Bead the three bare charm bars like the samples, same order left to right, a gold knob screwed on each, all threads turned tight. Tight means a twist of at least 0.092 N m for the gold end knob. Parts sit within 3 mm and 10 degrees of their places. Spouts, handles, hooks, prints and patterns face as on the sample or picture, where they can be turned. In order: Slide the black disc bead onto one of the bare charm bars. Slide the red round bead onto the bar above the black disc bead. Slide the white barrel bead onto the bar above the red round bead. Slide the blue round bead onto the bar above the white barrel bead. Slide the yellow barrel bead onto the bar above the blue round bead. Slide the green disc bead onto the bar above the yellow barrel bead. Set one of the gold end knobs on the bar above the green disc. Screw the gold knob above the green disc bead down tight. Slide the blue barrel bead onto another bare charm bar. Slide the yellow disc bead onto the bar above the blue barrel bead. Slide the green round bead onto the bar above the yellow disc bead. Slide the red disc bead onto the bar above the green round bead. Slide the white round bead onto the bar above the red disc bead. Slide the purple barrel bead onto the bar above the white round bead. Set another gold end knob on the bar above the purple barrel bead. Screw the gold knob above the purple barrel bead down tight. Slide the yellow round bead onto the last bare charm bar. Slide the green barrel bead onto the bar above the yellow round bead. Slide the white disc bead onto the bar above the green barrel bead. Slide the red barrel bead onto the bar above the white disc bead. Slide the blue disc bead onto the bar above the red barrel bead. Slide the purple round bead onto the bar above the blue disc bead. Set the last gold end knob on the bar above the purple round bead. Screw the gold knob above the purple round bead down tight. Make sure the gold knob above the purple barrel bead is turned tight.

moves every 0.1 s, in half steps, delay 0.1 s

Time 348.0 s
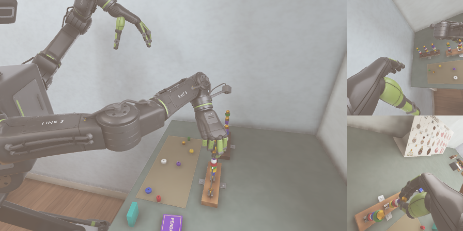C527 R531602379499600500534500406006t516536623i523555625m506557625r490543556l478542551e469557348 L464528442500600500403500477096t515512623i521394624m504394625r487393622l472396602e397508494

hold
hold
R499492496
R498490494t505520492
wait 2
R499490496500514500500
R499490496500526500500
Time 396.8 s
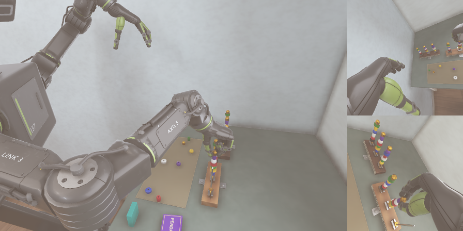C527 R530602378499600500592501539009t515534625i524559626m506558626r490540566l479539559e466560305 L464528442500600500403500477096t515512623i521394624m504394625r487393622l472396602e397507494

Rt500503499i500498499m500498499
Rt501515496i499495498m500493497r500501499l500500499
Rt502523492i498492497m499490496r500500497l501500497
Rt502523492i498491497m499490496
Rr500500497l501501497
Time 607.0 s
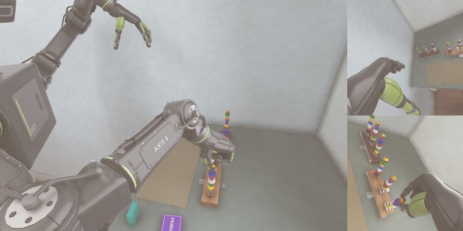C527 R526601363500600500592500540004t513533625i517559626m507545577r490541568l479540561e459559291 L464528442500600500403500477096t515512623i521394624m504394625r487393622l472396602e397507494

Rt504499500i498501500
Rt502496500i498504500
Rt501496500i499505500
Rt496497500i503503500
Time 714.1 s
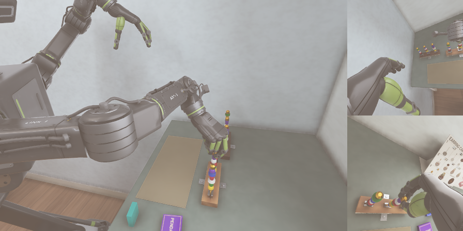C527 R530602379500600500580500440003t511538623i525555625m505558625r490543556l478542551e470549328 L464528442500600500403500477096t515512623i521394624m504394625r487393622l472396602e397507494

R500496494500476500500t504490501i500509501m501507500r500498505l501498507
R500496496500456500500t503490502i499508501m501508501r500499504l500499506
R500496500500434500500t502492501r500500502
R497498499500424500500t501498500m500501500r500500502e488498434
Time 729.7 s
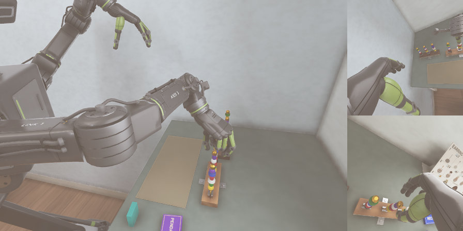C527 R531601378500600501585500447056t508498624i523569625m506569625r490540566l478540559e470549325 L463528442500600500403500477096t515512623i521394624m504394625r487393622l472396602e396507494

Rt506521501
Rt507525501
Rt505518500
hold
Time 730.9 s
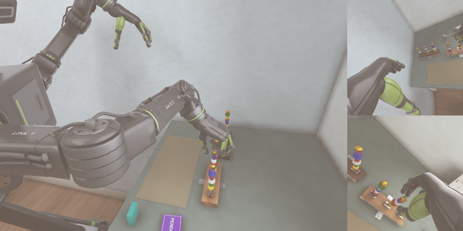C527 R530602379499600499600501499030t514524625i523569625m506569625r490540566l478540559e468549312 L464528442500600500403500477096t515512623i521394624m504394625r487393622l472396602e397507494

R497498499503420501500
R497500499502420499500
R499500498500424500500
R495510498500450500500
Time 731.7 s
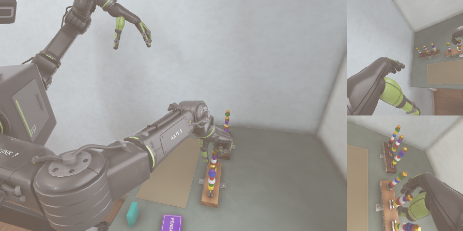C527 R528609379499600500579501562030t514524625i523569625m506569625r490540566l478540559e465556303 L464528442500600500403500477096t515512623i521394624m504394625r487393622l472396602e397507494

R497528499
R498510501
hold
hold
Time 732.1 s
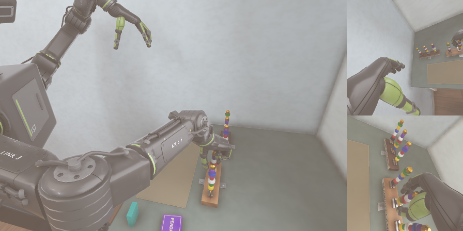C527 R528613379499600500579501562030t514524625i523569625m506569626r490540566l478540559e465558303 L464528442500600500403500477096t515512623i521394624m504394625r487393622l472396602e397507494

R497498499
hold
R499498498
R506498498499502498500
R507496497
R504496499502502499500
hold
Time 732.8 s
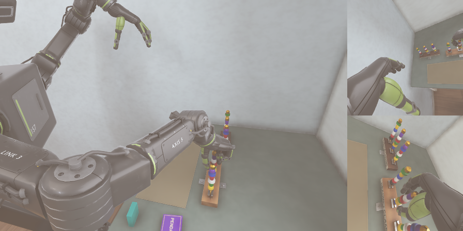C527 R530613378499600499579501561030t514524625i523569625m506569626r490540566l478540559e465558303 L464528442500600500403500477096t515512623i521394624m504394625r487393622l472396602e397507494

hold
Rt501506500i500496501m500495500
Ri500496501m500494500
Rt500506500i500495500m500494500
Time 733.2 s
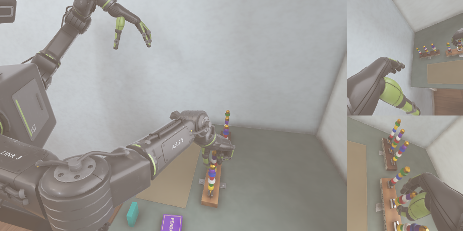C527 R530613378499600500580500561023t515528625i523567626m506565626r490540566l478540559e465558303 L464528442500600500403500477096t515512623i521394624m504394625r487393622l472396602e397507494

Rt500505500i500492500m500494500
Rt500505500m500494500
Rt500501499i500493499m500499499
Rt501510497i499495498m500495497r500500499
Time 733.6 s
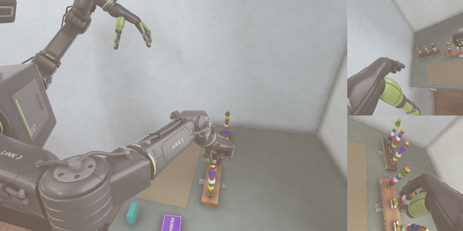C527 R530613379499600500580500561015t515531625i524561626m506562626r490540566l478540559e465558303 L464528442500600500403500477096t515512623i521394624m504394625r487393622l472396602e397507494

Rt502520493i498491496m499490495r500500497l500500498
Rt502525491i498489496m499488495l501500497
R497498499t502519493i499491496m499490496r500500497
Rm500490496r500500497l501501498
Rt501518494r500500497l501500498
Rr500500497l500500498
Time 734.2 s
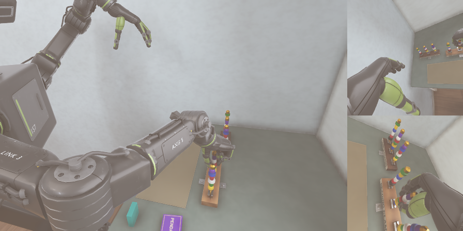C527 R530613379499600500580500560013t516533624i524561625m506562625r490540561l479540555e465558303 L464528442500600500403500477096t515512623i521394624m504394625r487393622l472396602e397507494

hold
Rr500501497l500500498
hold
Ri498491497r500501498l500501498
hold
R497496499500502500500
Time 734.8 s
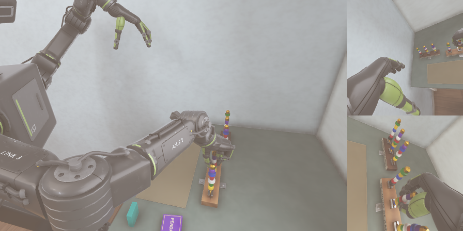C527 R530613379499600500580500560013t516533624i524561625m506562625r490541557l478541552e465558303 L464528442500600500403500477096t515512623i521394624m504394625r487393622l472396602e397507494

R497496499500520500500r500501499l500501499
R497496499499542498500
R497496499499554498500
R497496499500554500500r499501499e509490524
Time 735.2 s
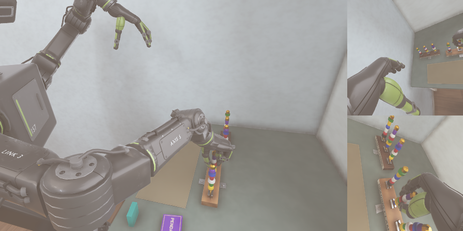C527 R530613379500600500590500543013t514534624i524560625m506563626r490542556l478542551e466557305 L464528442500600500403500477096t515512623i521394624m504394625r487393622l472396602e397507494

R499496498500536500500
Rt505519493i498490497m499488495
R499496498t507522492i498489497m499487494r500501500
Rt508524490i497488496m499485493
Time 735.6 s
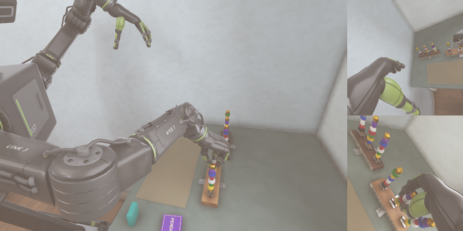C527 R530613379500600500597500523012t511534624i524560625m506562626r490542556l478542551e467556307 L464528442500600500403500477096t515512623i521394624m504394625r487393622l472396602e397507494

R499496498500502500500t508525490
R499496498500514500500
R499496498500526500500t508525490i497488495
R499496498500520500500
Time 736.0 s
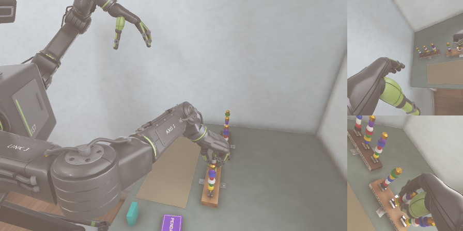C527 R530613379499600500599501514011t511535624i524559625m505561625r490543556l478542551e467556309 L464528442500600500403500477096t515512623i521394624m504394625r487393622l472396602e397507494

hold
Rt511525490
R499496496500502500500
hold
R499496496500502500500
R499496498500514500500
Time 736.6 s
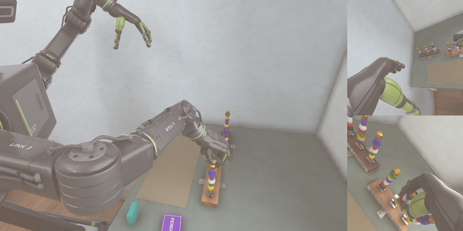C527 R530613379499600500599500510011t511534624i524559625m505561625r490543556l478542551e467556309 L464528442500600500403500477096t515512623i521394624m504394625r487393622l472396602e397507494

R499496498500526500500t511526489
R499496496500522500500
hold
Rt513526489
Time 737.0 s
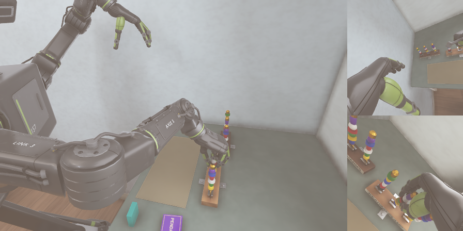C527 R530613379499600500600501498011t511534624i524558625m505562625r490543556l478542551e468556312 L464528442500600500403500477096t515512623i521394624m504394625r487393622l472396602e397507494

hold
R500496496500504500500
R500496496500514500500
R500496496500526500500e507492523
R500496496500522500500
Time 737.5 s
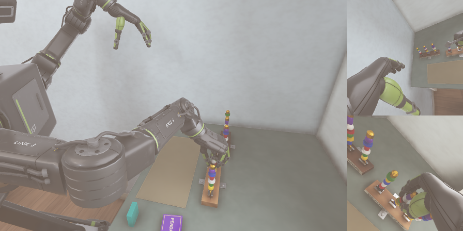C527 R530613379499600500600501492011t511534624i524558625m505562625r490543556l478542551e469556314 L464528442500600500403500477096t515512623i521394624m504394625r487393622l472396602e397507494

Rt515526489i497488496
hold
hold
R499498492498518501500t505524490i497489496m500482492
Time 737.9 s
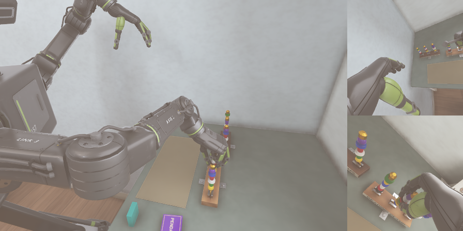C527 R530613380500600501599501485004t524540622i524556624m505562625r490543556l478542551e469555315 L464528442500600500403500477096t515512623i521394624m504394625r487393622l472396602e397507494

R496496491498530501500t492515493i498491496m501486494
R491498493500520500500i498489496
Rm500488495
Rt491510496
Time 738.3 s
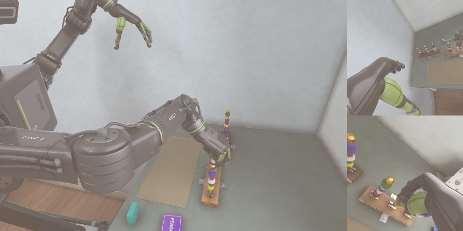C527 R531612379500600500596500472000t527550618i523555624m507558625r490543556l478542551e469556318 L464528442499600500403499477096t515512623i521394624m504394625r487393622l472396602e397507494

Rm499487494
R497496497500500500500i498489495m499486493
hold
Rt492511495
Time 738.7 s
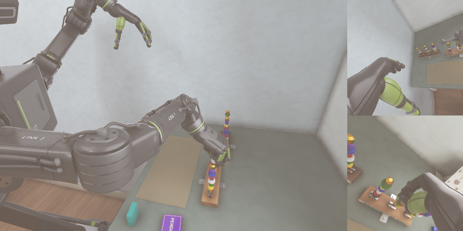C527 R531612379501600500596499471000t527550619i524555624m505557625r490543556l478542551e469556319 L464528442500600500403500477096t515512623i521394624m504394625r487393622l472396602e397507494

hold
R497498499500500500500
hold
Ri497488496
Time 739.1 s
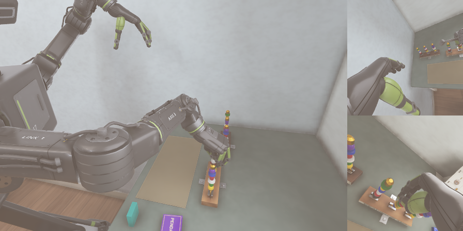C527 R532612379502600500596499471000t527550619i524557625m505557625r490543556l478542551e469556319 L464528442500600500403500477096t515512623i521394624m504394625r487393622l472396602e397507494

Rt492510494i497488496m501488494
R497498499500500500500
hold
Rt493510494i498490496
hold
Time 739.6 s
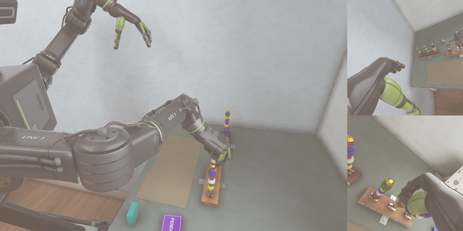C527 R532612379502600500596498471000t526549619i523556625m507556625r490543556l478542551e470556319 L464528442500600500403500477096t515512623i521394624m504394625r487393622l472396602e397507494

Rt493509494
Rt496502497i499496499m499495498
Rt500496499i500503502m500501500
Rt501493499i500506502m500503500
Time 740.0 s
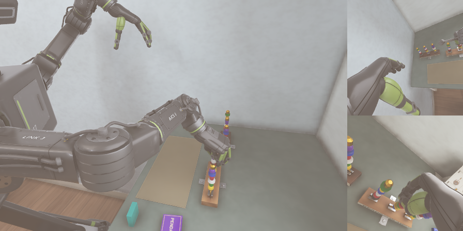C527 R533612379502600500596498471000t526550617i522557626m506554625r490543556l478542551e470556319 L464528442499600500403499477096t515512623i521394624m504394625r487393622l472396602e397507494

Rt500492500i500507501m501505500
Rt497485504i500511500m500511500r500499502l500499501
Rt492479507i501510500m500514500r500497503l501498503
Rt490478506i501506499m500509500r500498506l501497504
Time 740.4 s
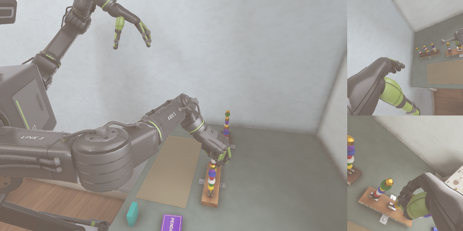C527 R532612379502600500596498471012t526538618i522567627m507564625r490542557l478541552e470556319 L463528442500600500403500477096t515512623i521394624m504394625r487393622l472396602e397507494

Rt487479505i501502499m500503500r500500504l501499505
Rt491490502i501500499r500500503
Rt498501501r500500502l500500503
Rt502507500i500499500r500500502
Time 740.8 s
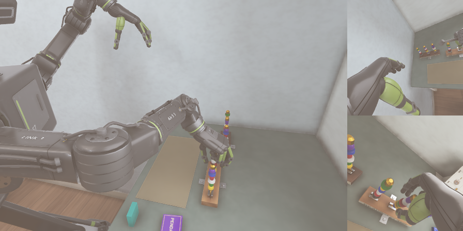C527 R532612379501600500596499471039t512516624i523571626m507570625r490541562l479539557e470556319 L464528442500600500403500477096t515512623i521394624m504394625r487393622l472396602e397507494

Rr500500502l500500502
Rr500500502
Rt501502500i500499499r500500502
hold
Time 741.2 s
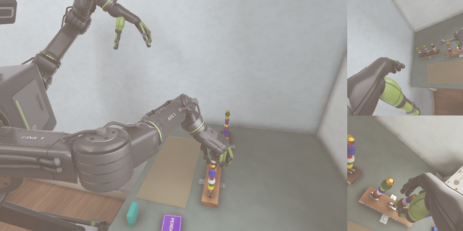C527 R532612379501600500596499471031t515523624i523569626m507570625r490541565l478539559e470556319 L464528442500600500403500477096t515512623i521394624m504394625r487393622l472396602e397507494

R495492498501496502500t500501500
R490484497500484504500
R490476495499476503500
R492474497500470500500
R497474497500468500500
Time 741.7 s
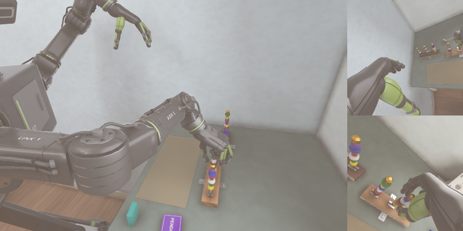C527 R530609379500600500599500484031t515524624i523569625m507570625r490541566l478539559e469554314 L464528442500600500403500477096t515512623i521394624m504394625r487393622l472396602e397507494

R497474499500468500500
R498474501500472500500t500501500
R497474499500476500500t501509498i500496499m499496499r500500499l501500499
R497478499501482502500t500501500i501500500m499500500r500499500l501500500
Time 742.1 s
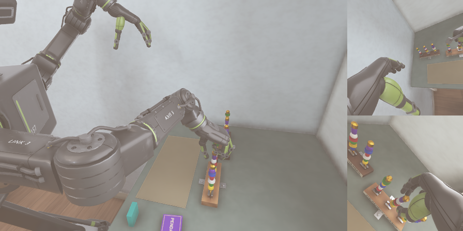C527 R530604379500600500600500507030t515525624i523569625m507569625r490541566l478539559e467552310 L464528442500600500403500477096t515512623i521394624m504394625r487393622l472396602e397507494

Rt501510498i500496499m500496499r500500499l500500499
R500496500500498500500t499499501i500499501m500498501r500500501l500500501
Rt500504499i499498500m500498500r499500500l500499500
Rt499497501i500499501m500499501r500500501l500500501
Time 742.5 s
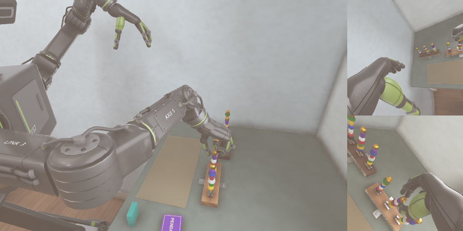C527 R530602379499600500599501513020t515531623i524566625m506566625r490540566l479539559e467552309 L464528442500600500403500477096t515512623i521394624m504394625r487393622l472396602e397507494

Rt500503500i500498500m500498500l500500499
R496498500t500501501i501496500m500496500l501500500
Rt500502501i500495500m500495500
Rt500502500i500495500m500496500
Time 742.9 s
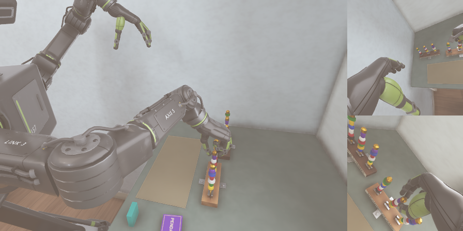C527 R530602379499600500599501513015t515532624i524562625m506562625r490540566l479539559e467552309 L464528442500600500403500477096t515512623i521394624m504394625r487393622l472396602e397507494

Rt500504500i500495500m500496500
Rt500504500i500495500m501500500
Ri500499500m500501500
Rt500506498i499496499m500496499r500500499
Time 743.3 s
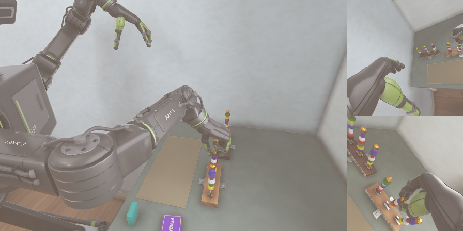C527 R530602379499600500599501513010t515535625i524559626m506561625r490540566l479539559e467552309 L464528442500600500403500477096t515512623i521394624m504394625r487393622l472396602e397507494

Rt501514495i498493497m499491497r500500497l500500498
Ri498492497m499491496
Rt501515494i498491496m499491496r500500497l501500497
Ri499492497r500500497
R497496499502510499500m500493497r500500497l501501497
R497496499502532499500r500500497e507492523
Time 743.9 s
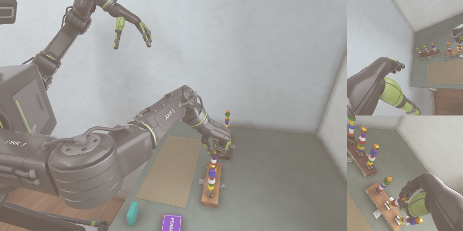C527 R530602379499600500600501510006t516536623i524557625m505558625r490540561l480539556e467552309 L464528442500600500403500477096t515512623i521394624m504394625r487393622l472396602e397507494

R498496501500550500500
R500496500499556498500r500501497l500500498
R500496500499544498500
R499494498500522500500
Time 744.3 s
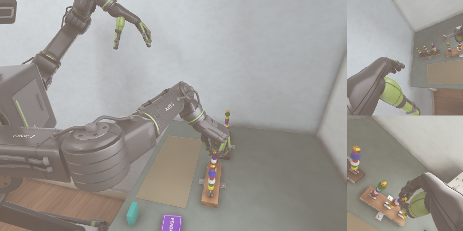C527 R530602379500600500597500474006t513537623i524556625m506558625r491541558l479540553e469551317 L464528442500600500403500477096t515512623i521394624m504394625r487393622l472396602e397507494

Rt505516494m500492496r499501498l500501499
Rt506517494i498493497l500501499
Rt507520492i498492496m500490495
R497496499500508500500t507523490i497490496m500489495r500501499l500501499
R497496499500522500500
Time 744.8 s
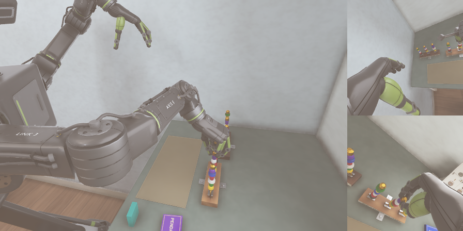C527 R530602379500600500596501471005t513537623i524556624m506558624r490542557l479541552e469551318 L464528442500600500403500477096t515512623i521394624m504394625r487393622l472396602e397507494

R497494499500526500500r500501499
R497494499498516501500m499488494
hold
Rt509523491
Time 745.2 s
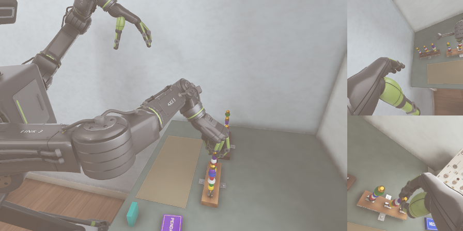C527 R530602379499600500591501458005t512537623i524555625m506559625r490543556l478542551e470551322 L464528442499600500403500477096t515512623i521394624m504394625r487393622l472396602e397507494

hold
R499496496500506500500t510525489i497489495m499486493
R499496496500516500500t510526488i497488495m499485493e503496518
R499496496500520500500
